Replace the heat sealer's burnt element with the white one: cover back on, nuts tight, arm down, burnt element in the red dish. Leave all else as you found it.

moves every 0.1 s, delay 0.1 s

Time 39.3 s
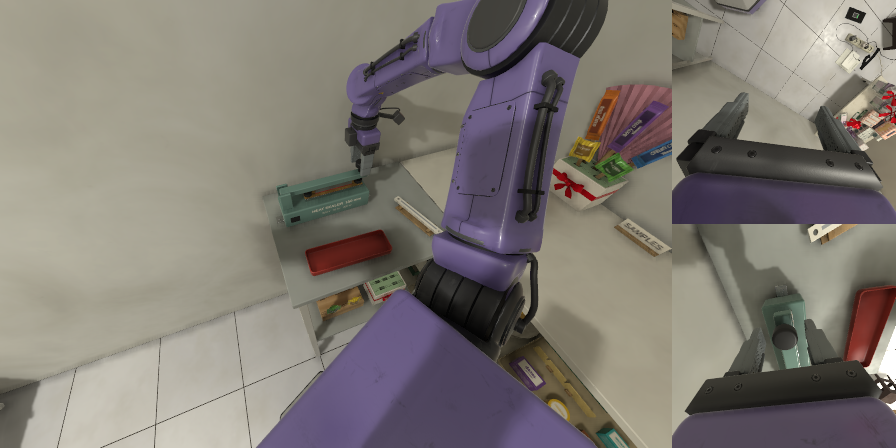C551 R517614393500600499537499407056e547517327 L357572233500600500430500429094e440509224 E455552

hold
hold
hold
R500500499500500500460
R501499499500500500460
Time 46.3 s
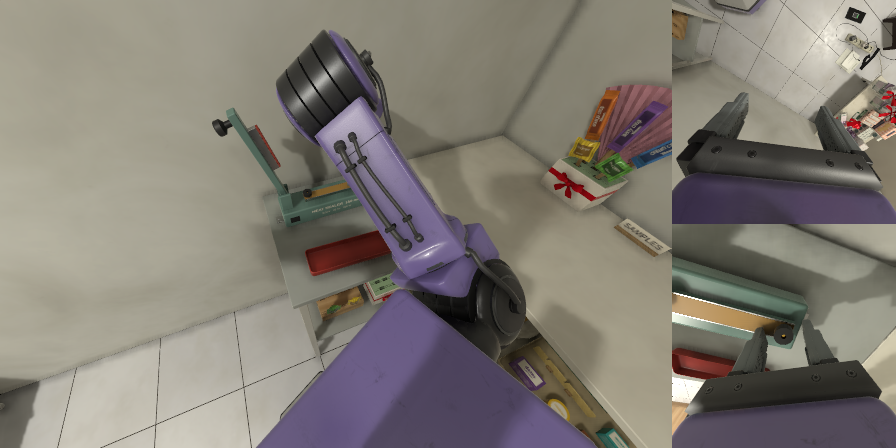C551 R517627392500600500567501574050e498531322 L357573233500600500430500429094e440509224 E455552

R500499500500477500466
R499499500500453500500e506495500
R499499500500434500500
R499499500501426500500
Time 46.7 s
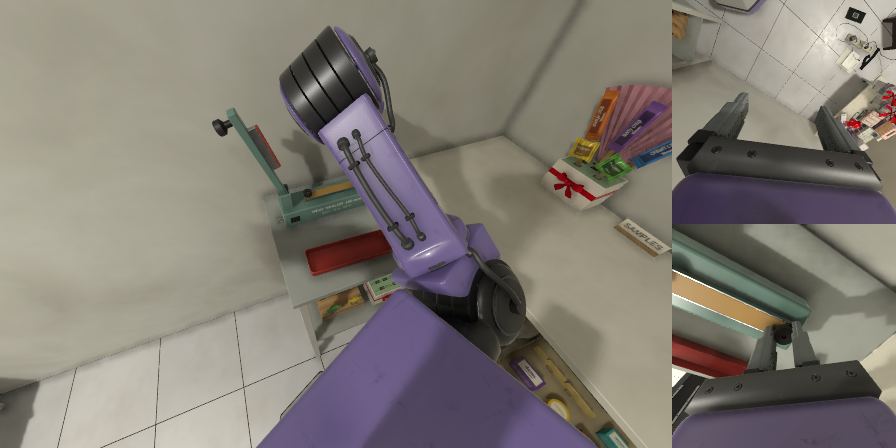C551 R516627392500600500544500590025e499530322 L357573233500600500430500429094e440509224 E455552

R499499500501423500500
R499499500500422500500
R499499500500422500500e518489503
R499499500500422500500
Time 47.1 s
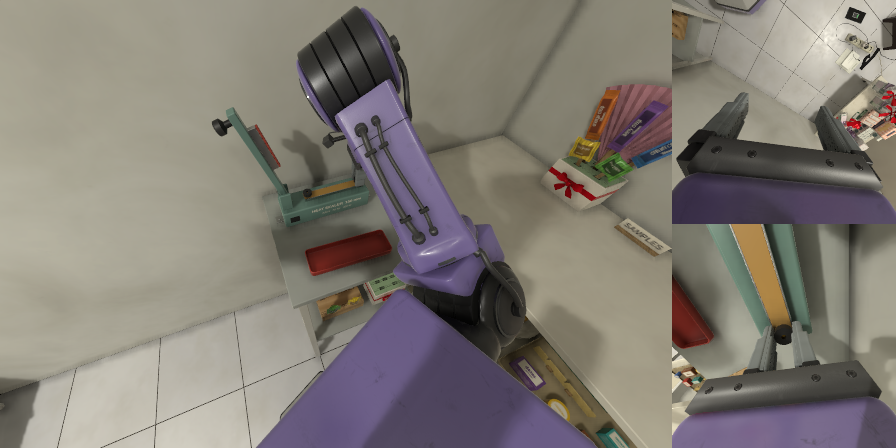C551 R516626392500600500464500593025e503527323 L357572233500600500430500429094e440509224 E455552

R499499500500422501500
R499499499500422501500
R500499499499422501500e526490505
R500499499499422500500
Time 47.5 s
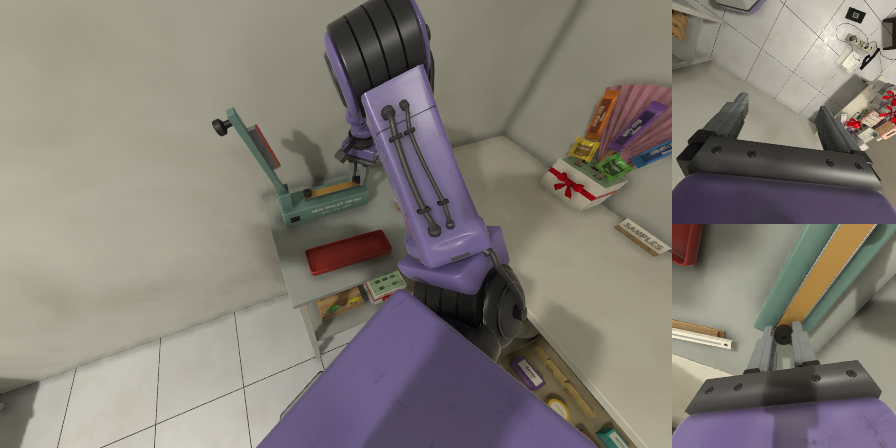C551 R516626393500600500407500536025e510523324 L357572233500600500430500429094e440509224 E455552

R500499499499422500500
R500499499499422500500
R500499499499422500500
R500499499499422500500
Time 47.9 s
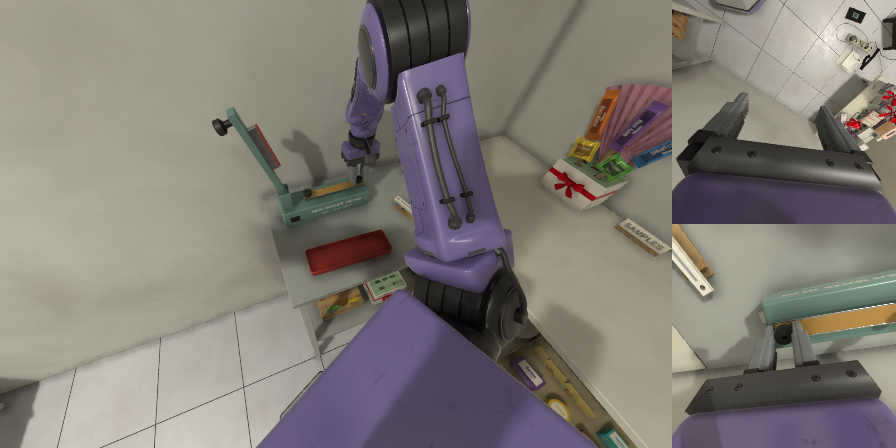C551 R516626392500600500411500454025e519520326 L357572233500600500430500429094e440509224 E455552

R500499499500422500500
R500499499500422500500
R500499500499422501500
R500499500499422501500e536503508
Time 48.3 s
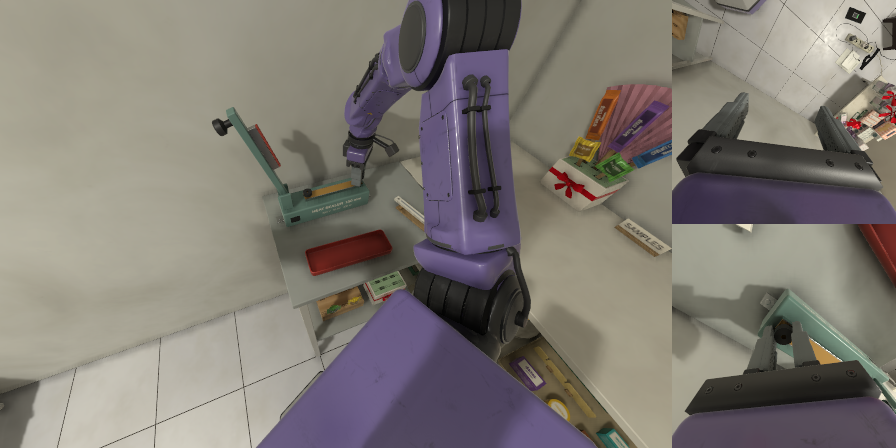C551 R516626392501600500476501403025e530519328 L357572233500600500430500429094e440509224 E455552

R500499500499422501500
R500499500499423500500
R500499500500423500500
R500499500500422500500
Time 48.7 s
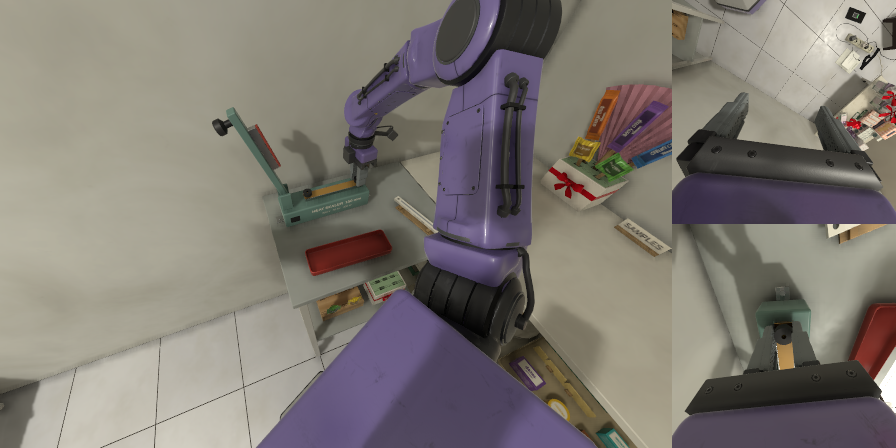C551 R516626392500600500556500417025e541520330 L357572233500600500430500429094e440509224 E455552

R500499500500422500500
R500499500500426500500
R500499500499446500500
R500499500499469500500
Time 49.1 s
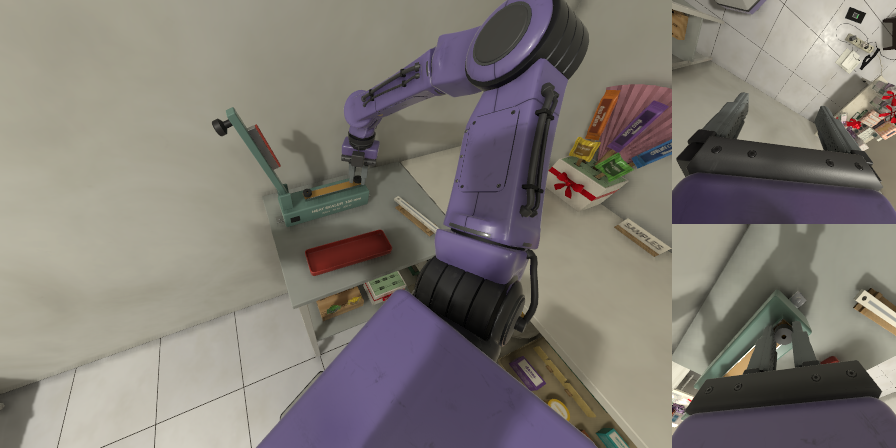C551 R516626392500600501599500485025e553524333 L357572233500600500430500429094e440509224 E455552

hold
hold
hold
hold
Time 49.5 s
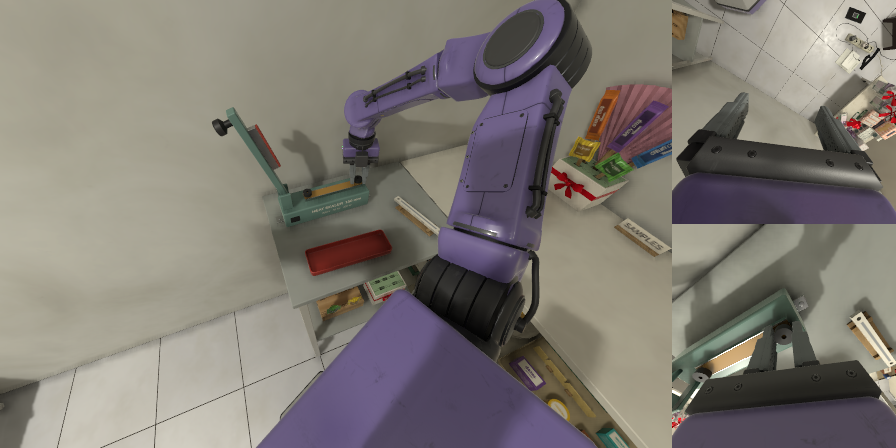C551 R516626392500600500600500503025e557527334 L357572233500600500430500429094e440509224 E455552

R500499500500523500510
R500500500500547500506
R500500500500566500500
R500500499500574500500
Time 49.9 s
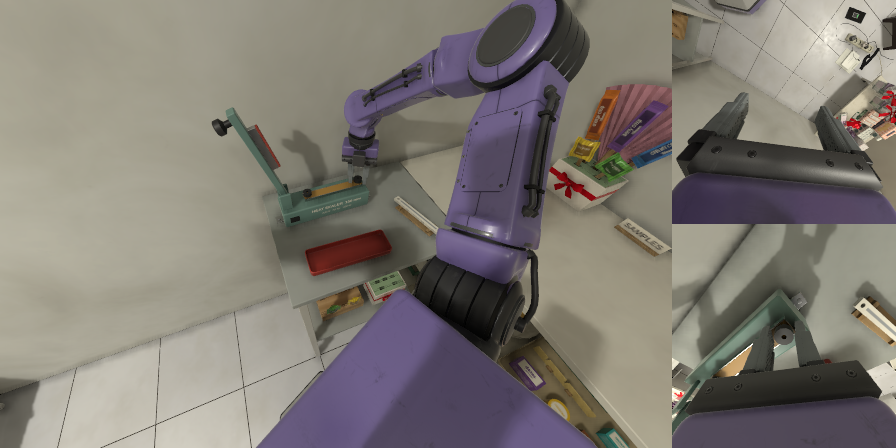C551 R516626392500600500597500476031e554525333 L357572233500600500430500429094e440509224 E455552

R500500500500576500500
R500499500500577500500
R500500500500578500500
R500499500500578500500
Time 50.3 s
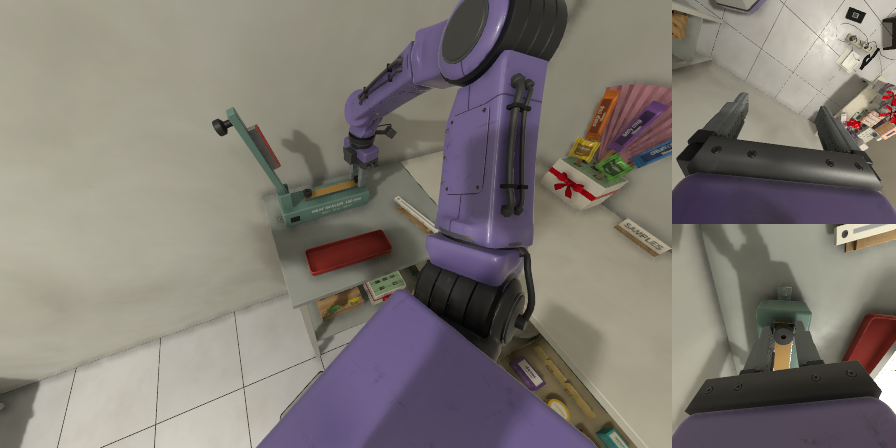C551 R516626392500600500548500413031e543521331 L357572233500600500430500429094e440509224 E455552

R500500500500578500500
R500500500500577500500
R500500500500577500500
R500500500500577500500
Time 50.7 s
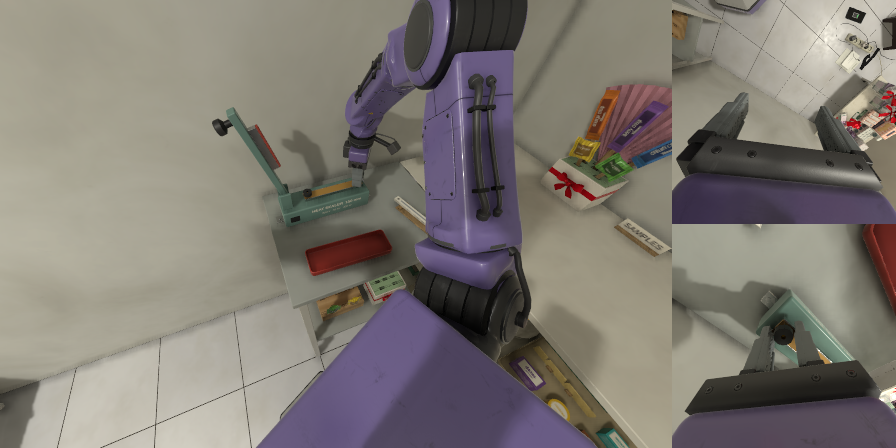C551 R516626392500600500467500406031e531519328 L357572233500600500430500429094e440509224 E455552

R500500500500578500500
R500500500500578500500
R500500500500578500500
R500500500500577500500e467509493
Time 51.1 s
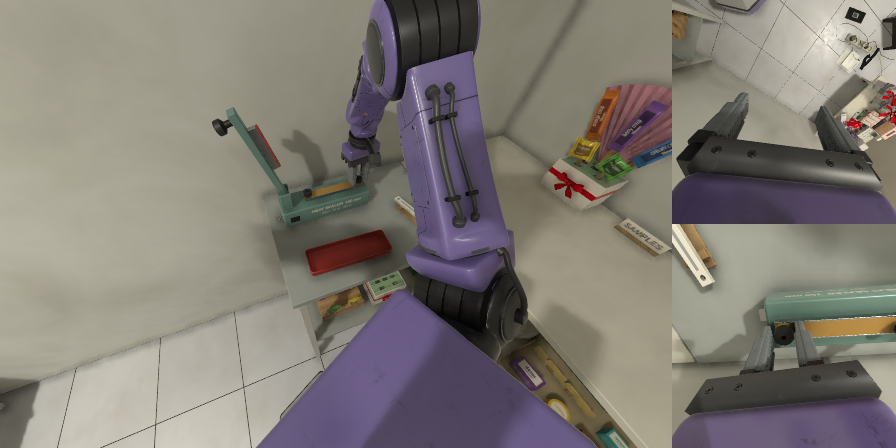C551 R516626392500600500407500462031e521520326 L357572233500600500430500429094e440509224 E455552

R500499500500577500500
R499499500500577500500
R499500500500578500500
R500500500500578500500
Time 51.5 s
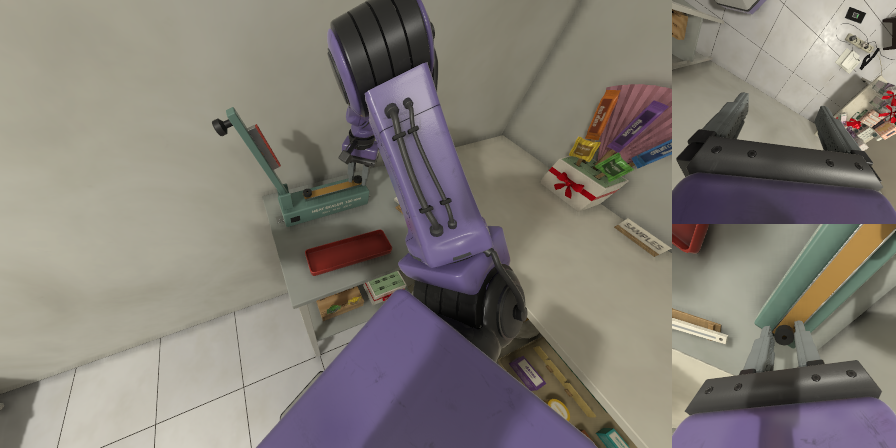C551 R516626392500600500410500544031e511523324 L357572233500600500430500429094e440509224 E455552

R500500500500578500500
R500500500500578500500e478512496
R500500500500578500500
R500500500500578500500
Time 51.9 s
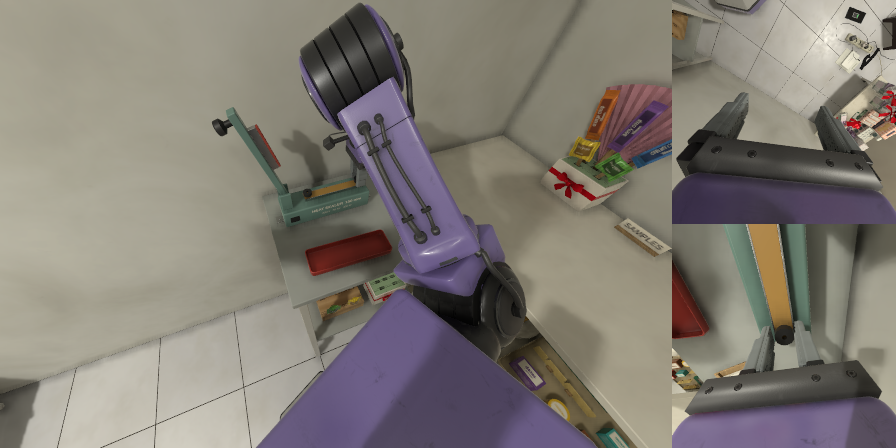C551 R516626392500600500473500596031e504526323 L357572233500600500430500429094e440509224 E455552

R500500500500577500500
R500500500500574500500e485511497
R500500500500554500500
R500500500500532500500
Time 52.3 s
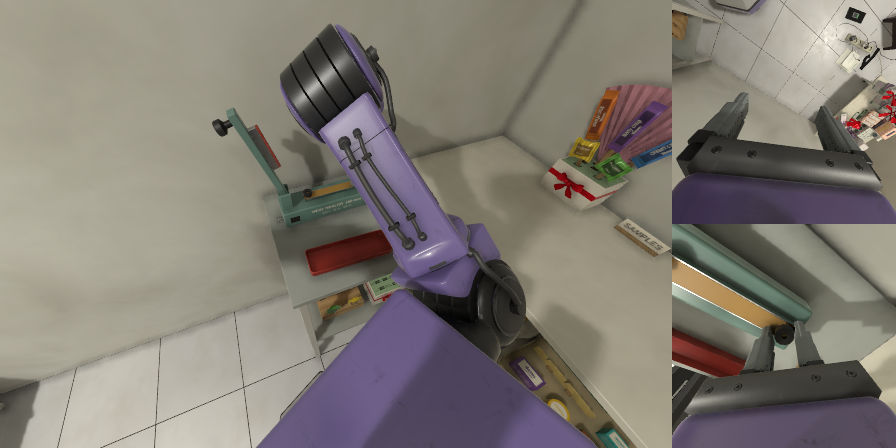C551 R516626392500600500552500585031e499530322 L357573233500600500430500429094e440509224 E455552

R500500500
hold
hold
hold
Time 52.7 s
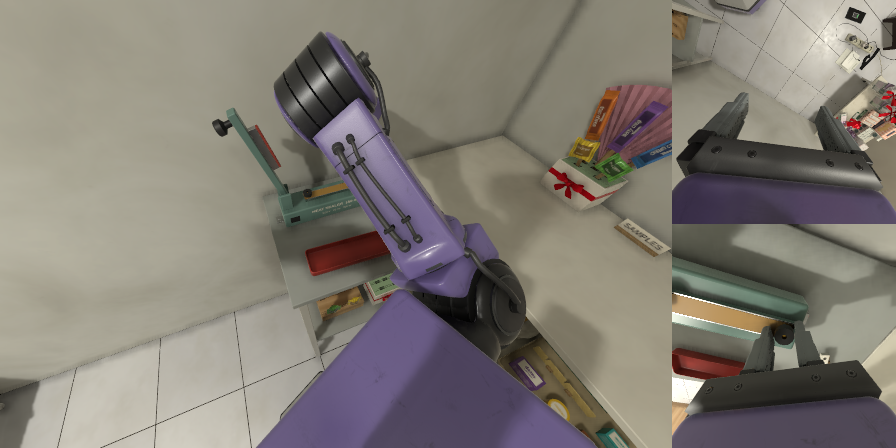C551 R516627392500600500567500574031e497531321 L357573233500600500430500429094e440509224 E455552

R500499500500475500485
R500499500500451500500
R500499500500431500500e512491502
R500499500500423500500
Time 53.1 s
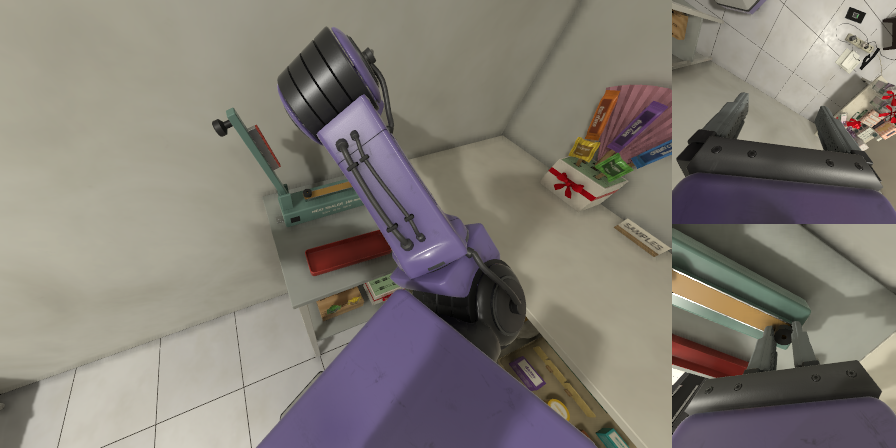C551 R516626392500600500544500590024e498530321 L357573233500600500430500429094e440509224 E455552

R500499500500420500500
R500499500500419500500e518489503
R500499500500418500500
R500499499500418500500
